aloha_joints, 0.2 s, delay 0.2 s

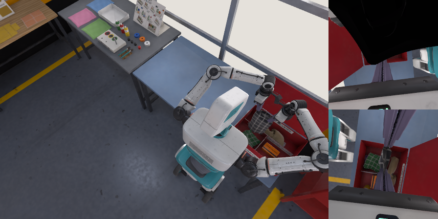R joints 135 44 -124 103 -52 75 -42, 439 -180 283, 1 21 -98, 100 -3 0, 3. L joints 123 0 -103 72 128 -82 -25, 444 -83 317, 0 -14 -99, -100 3 0, 3. Torso joints 394. Base. Camera -379 -138 1489, 30 39 -87, 69 -72 -8
[2.147, 0.007, -1.802, 1.250, 2.242, -1.432, -0.433, 0.02, 2.361, 0.767, -2.171, 1.797, -0.900, 1.304, -0.738, 0.02, 0.394, 0.000, 0.000, 0.000]

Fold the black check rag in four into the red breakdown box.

[2.132, 0.015, -1.808, 1.274, 2.227, -1.412, -0.425, 0.04, 2.343, 0.772, -2.178, 1.807, -0.917, 1.284, -0.736, 0.00, 0.394, 0.000, 0.000, 0.000]
